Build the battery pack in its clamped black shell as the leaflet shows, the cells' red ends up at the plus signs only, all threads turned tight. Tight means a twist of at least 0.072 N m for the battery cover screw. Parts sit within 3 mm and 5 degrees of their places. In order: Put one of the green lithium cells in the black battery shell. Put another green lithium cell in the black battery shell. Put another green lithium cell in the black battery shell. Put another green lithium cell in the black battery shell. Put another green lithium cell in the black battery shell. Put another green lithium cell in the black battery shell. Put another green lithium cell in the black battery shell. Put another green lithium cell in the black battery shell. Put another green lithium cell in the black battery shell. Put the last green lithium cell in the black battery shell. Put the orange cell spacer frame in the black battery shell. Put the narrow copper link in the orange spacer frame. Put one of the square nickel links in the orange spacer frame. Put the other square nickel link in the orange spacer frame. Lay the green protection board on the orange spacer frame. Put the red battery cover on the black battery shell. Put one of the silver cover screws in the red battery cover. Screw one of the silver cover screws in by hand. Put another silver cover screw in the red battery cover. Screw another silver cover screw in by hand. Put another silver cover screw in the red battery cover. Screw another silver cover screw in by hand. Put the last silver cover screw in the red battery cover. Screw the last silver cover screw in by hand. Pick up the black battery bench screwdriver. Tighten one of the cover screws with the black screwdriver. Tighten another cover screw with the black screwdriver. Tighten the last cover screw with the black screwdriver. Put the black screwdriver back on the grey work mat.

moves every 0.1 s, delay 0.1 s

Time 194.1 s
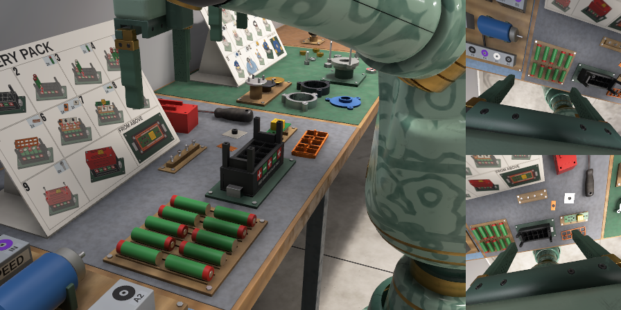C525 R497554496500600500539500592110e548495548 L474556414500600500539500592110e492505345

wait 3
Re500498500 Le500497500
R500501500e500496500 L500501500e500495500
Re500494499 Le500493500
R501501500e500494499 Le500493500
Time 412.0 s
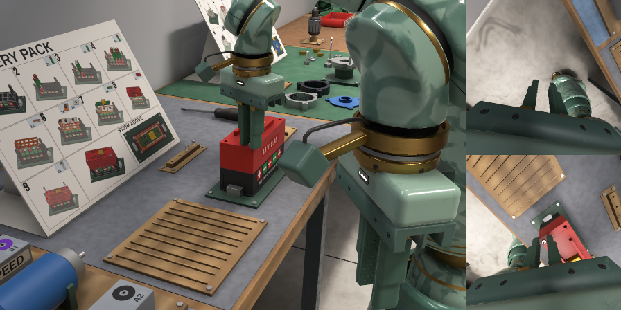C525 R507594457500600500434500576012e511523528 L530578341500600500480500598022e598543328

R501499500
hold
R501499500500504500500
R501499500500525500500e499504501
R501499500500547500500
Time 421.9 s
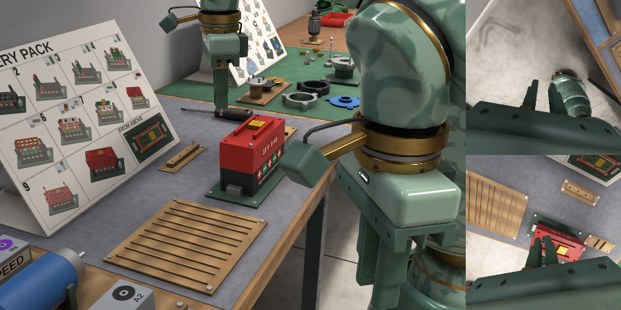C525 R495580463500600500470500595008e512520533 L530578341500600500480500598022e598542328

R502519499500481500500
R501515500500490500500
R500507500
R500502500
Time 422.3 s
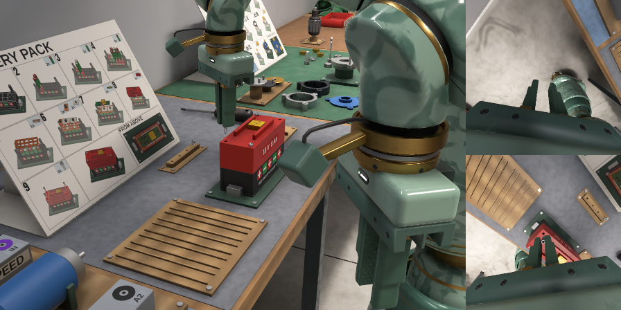C525 R496587462500600500448500585008e511523532 L530578342500600500480500598022e598542328

hold
hold
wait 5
R501502500
R501504500
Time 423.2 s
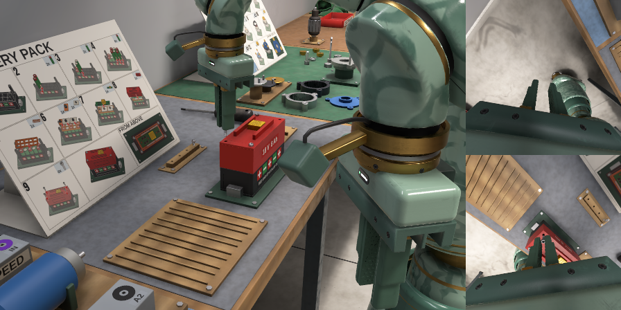C525 R496587462500600500448500585008e511523532 L530578341500600500480500598022e598542328

R501505500
R501504501
R501503501
R501503501
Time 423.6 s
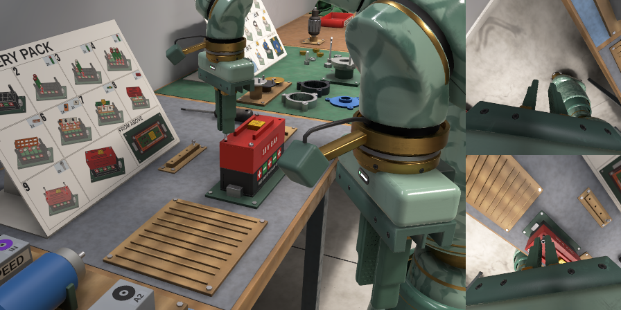C525 R496589462500600500448500585008e511524532 L530578341500600500480500598022e598542328

R501503500
R500503500
R500502500
hold
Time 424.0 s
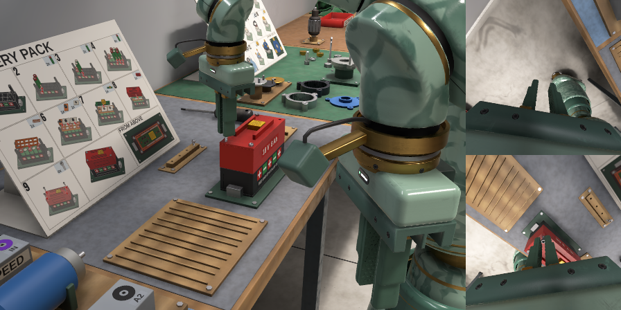C525 R496591462500600500448500585008e511525533 L530578341500600500480500598022e598542328

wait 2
R501501500
R500503501
R500505501
R500506501499504500500
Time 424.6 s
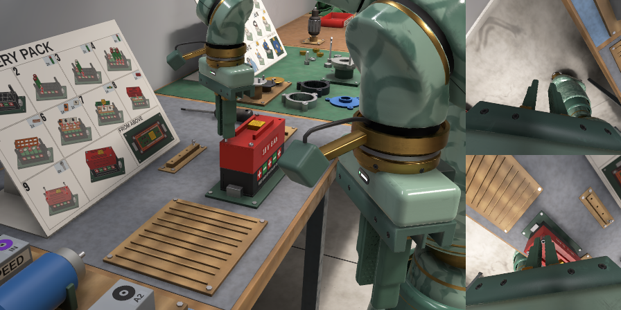C525 R496592463500600500448500585008e510525533 L530578341500600500480500598022e598542328

R500504500500524500500
R500501500500547500500e498508501
R500500500500559500500
R500500500500562500500
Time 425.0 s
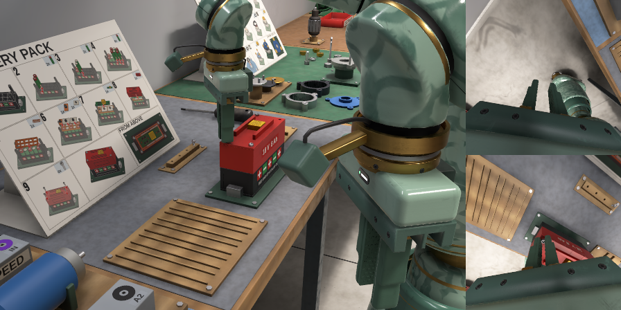C525 R496593462500600500490500600008e510528533 L530578341500600500480500598022e598543328

R500500501500562500500
R500500501500562500500
R500500501500562500500e498512502
R500500501500562500500
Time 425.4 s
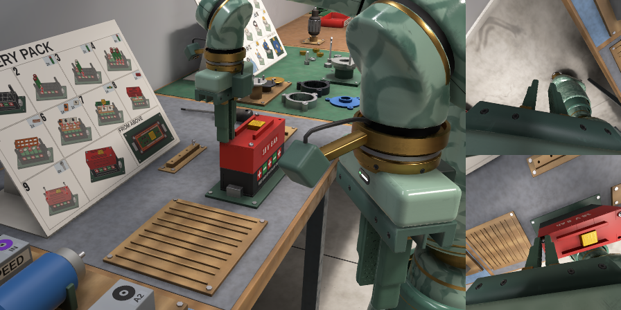C525 R496593462501600500572500569008e509532534 L530578341500600500480500598022e598542328

R500499501500562500500
R500499501500561500500
R500499501500561500500
R501499501501562500500
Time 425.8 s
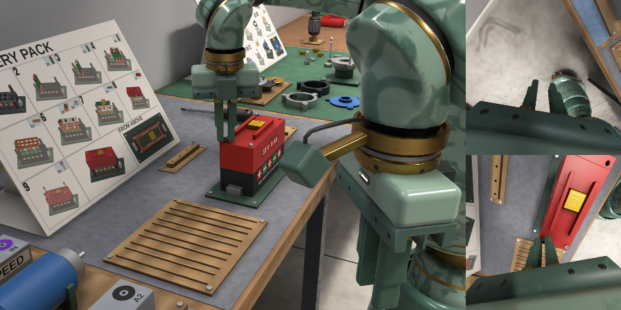C525 R496593462500600499599500488008e508536534 L530578341500600500480500598022e598542328

R501499501501562500500e498514498
R501499500500562500500
R501499500500562500500
R501499501500562500500
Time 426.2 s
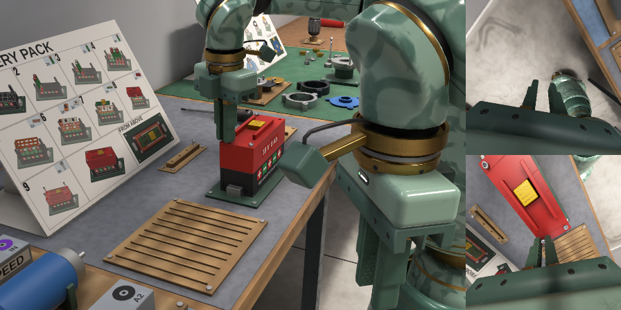C525 R495593462500600500552500415008e508542534 L530578341500600500480500598022e598543328

R501499501500562500500
R501499501500561500500
R501499501500561500500
R501499500500562500500
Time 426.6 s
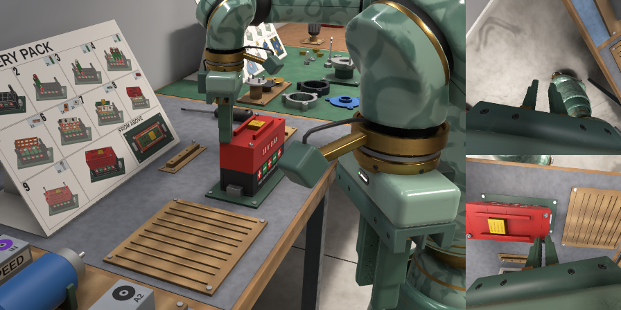C525 R495593462500600500477500403008e508546534 L530578341500600500480500598022e598543328

R501499500500562499500e500517496
R501499500500561499500
R501499501500561500500e501510497
R501499501500562500500e500502498
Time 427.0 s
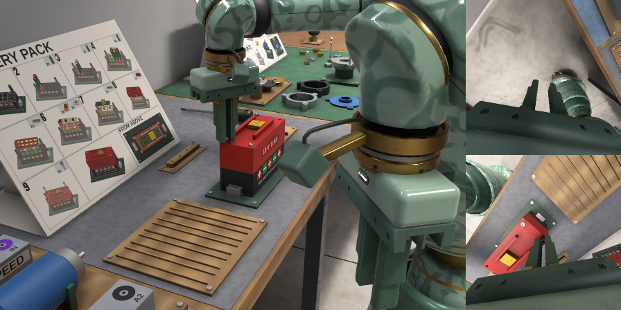C525 R495593462500600500405500468008e508553533 L530578341500600500480500598022e598543328

R501499501500562500500
R500499501500558500510
R501499500500537500506
R501499500
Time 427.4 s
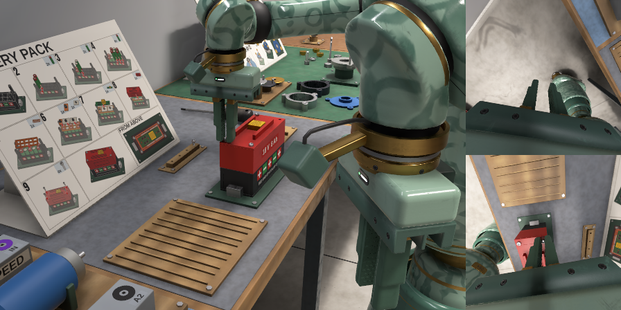C525 R495593462500600500410500543013e508555532 L530578341500600500480500598022e598543328

R501500500500502499500
R500500500500496499500
R500500500500475500500
R500500501500452500500
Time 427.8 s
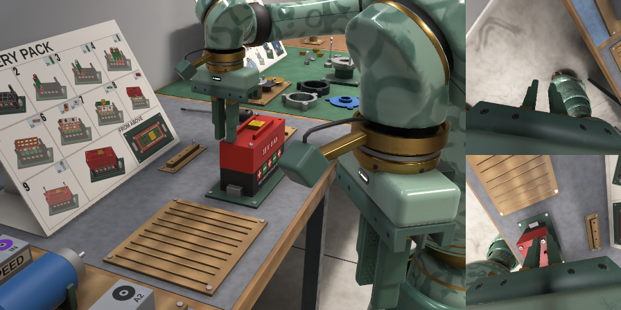C525 R495593462500600500413501549014e508555532 L530578342500600500480500598022e598543328

R500500501500440500500
R501500500500438500500
R501500500499438500500
R500499500499439500500
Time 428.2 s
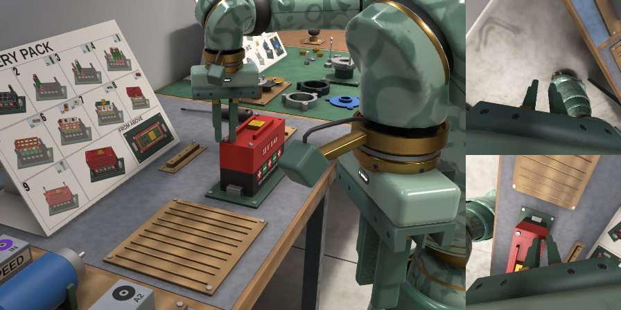C525 R495593462500600500403500477014e508550533 L530578342500600500480500598022e598543328

R500499500500439500500
R500499500500438501500
R501500500499438500500
R500499501500438500500
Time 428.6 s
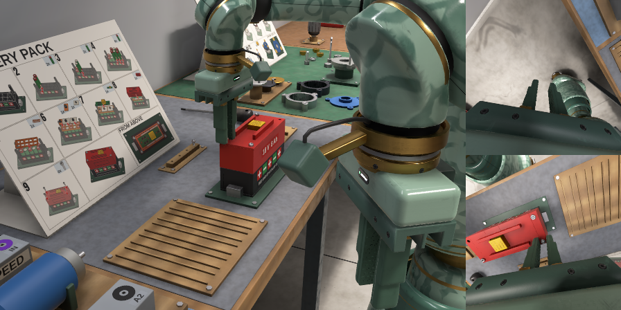C525 R495593462500600500457500410014e508543534 L530578341500600500480500598022e598543328

R500499501500439500500e501490501
R501499500500439500500
R501500500499438500500
R500499500499438500500
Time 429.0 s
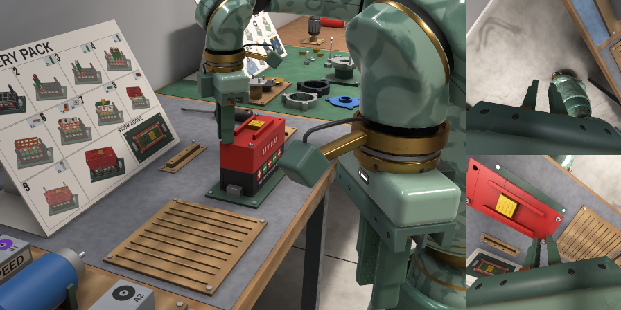C525 R495593462500600500553500415014e508537534 L530578341500600500480500598022e598543328

R500499500500438500500
R501500500500438500500
R501500500500438500500
R500499501500439500500
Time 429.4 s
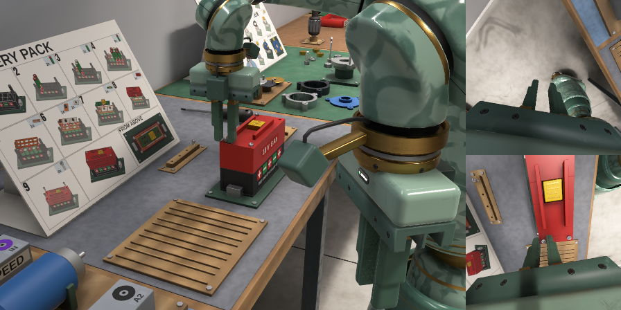C525 R496594462500600500599500489014e509532533 L530578341500600500480500598022e598543328

R500499501500439500500
R500499500499438500500
R501499500499438500500
R500499500500438500500
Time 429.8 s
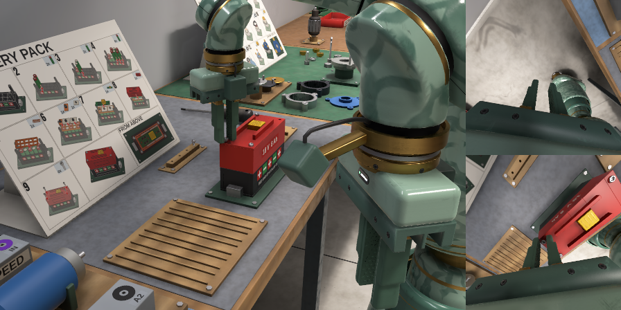C525 R495594462500600500571500571014e510528533 L530578341500600500480500598022e598543328

R500499500500438500500
R501500500500438500500
R501500500500438501500e501496499
R501499500500443500500
